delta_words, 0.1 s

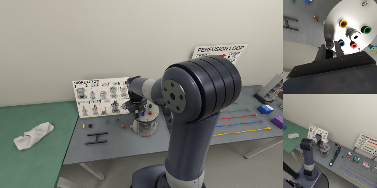R -26 541 397, 0 100 0, 80 0 60, 31. Base. Head -7 44. Camera 763, 0 69 72, 100 0 0

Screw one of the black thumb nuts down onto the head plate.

R down 1 ccw 7 open 8 B500500500
